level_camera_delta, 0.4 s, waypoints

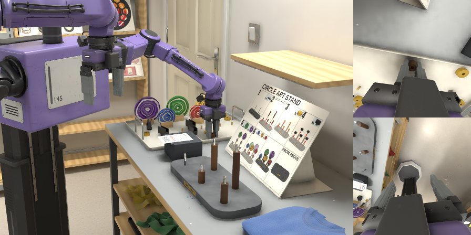R -187 306 1158, 0 100 0, -60 0 -80, 94. L 146 638 1788, 0 100 0, -92 0 -38, 21. Base. Camera 665, 0 30 95, 100 0 0

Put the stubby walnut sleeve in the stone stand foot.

R499500500 L471410467500482500492
